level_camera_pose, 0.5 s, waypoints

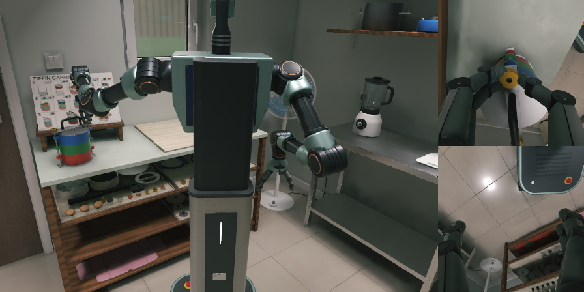R 269 671 1165, 0 100 0, -100 0 -7, 126, tips 0 -75 146, 12 74 147, -12 74 147. L -647 472 1445, 0 100 0, 69 0 -72, 15, tips 0 17 145, 12 -15 146, -12 -16 147. Base. Camera 1465, 1 38 93, 100 -3 0
R567668541500600500400500493126t500500500i500500500m500500500 L338618611500600500569500428015t500500500i500500500m500500500 B500500500

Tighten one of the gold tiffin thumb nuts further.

L338618611500600500569500428026t500507500i500494500m500494500
